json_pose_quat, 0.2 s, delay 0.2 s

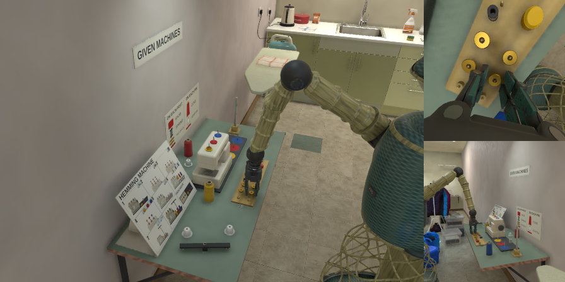R 598 -352 777, 0 0 -100, -99 16 0, 34. Base. Camera 921 979 1933, -7 -84 -54, -100 7 2
{"arm": {"position": [0.598, -0.352, 0.777], "rotation": [0.002, -0.649, 0.761, -0.001], "gripper": 0.034}, "base": [0.000, 0.000, 0.000]}

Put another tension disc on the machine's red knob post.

{"arm": {"position": [0.598, -0.352, 0.778], "rotation": [0.002, -0.649, 0.761, -0.002], "gripper": 0.000}}
